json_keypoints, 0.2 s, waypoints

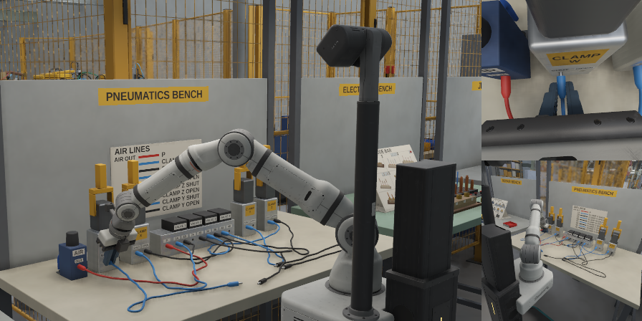R 689 415 47, 51 1 -86, 4 -100 1, 12. Base. Camera -955 1321 633, 74 -65 -15, -66 -75 0
{"arm": {"points": [627.8, 413.4, 150.6, 688.5, 430.8, 47.3, 689.8, 398.3, 47.7]}, "base": [0.0, 0.0, 0.000]}

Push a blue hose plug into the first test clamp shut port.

{"arm": {"points": [635.9, 413.0, 149.8, 697.7, 424.1, 47.1, 698.5, 403.9, 47.4]}, "base": [0.2, 0.0, 0.000]}
